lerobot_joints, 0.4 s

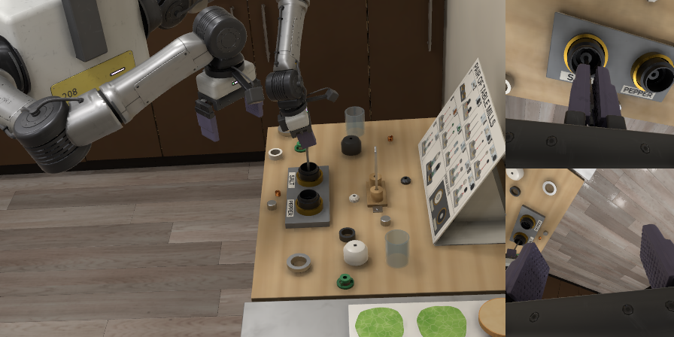R joints 94 8 -72 82 -88 108 -105, 524 34 1364, 0 0 -100, 0 -100 0, 94. L joints -16 90 -38 129 30 -56 -65, 244 462 980, 16 20 -97, 76 -65 0, 5. Torso joints 539. Base. Camera 1549 -704 2127, -66 49 -57, 66 75 -11
{"right_j1.pos": 94.1, "right_j2.pos": 7.8, "right_j3.pos": -72.5, "right_j4.pos": 81.8, "right_j5.pos": -88.5, "right_j6.pos": 108.5, "right_j7.pos": -105.2, "right_grip.pos": 100, "left_j1.pos": -16.4, "left_j2.pos": 89.5, "left_j3.pos": -38.4, "left_j4.pos": 129.0, "left_j5.pos": 30.4, "left_j6.pos": -56.4, "left_j7.pos": -65.1, "left_grip.pos": 6, "t1.pos": 538.7, "forward.pos": 0.0, "left.pos": 0.0, "turn_left.pos": 0.0}

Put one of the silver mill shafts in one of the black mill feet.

{"right_j1.pos": 94.1, "right_j2.pos": 7.8, "right_j3.pos": -72.5, "right_j4.pos": 81.8, "right_j5.pos": -88.5, "right_j6.pos": 108.5, "right_j7.pos": -105.2, "right_grip.pos": 100, "left_j1.pos": -16.3, "left_j2.pos": 89.5, "left_j3.pos": -38.4, "left_j4.pos": 129.0, "left_j5.pos": 30.4, "left_j6.pos": -56.4, "left_j7.pos": -65.1, "left_grip.pos": 32, "t1.pos": 538.8, "forward.pos": 0.0, "left.pos": 0.0, "turn_left.pos": 0.0}
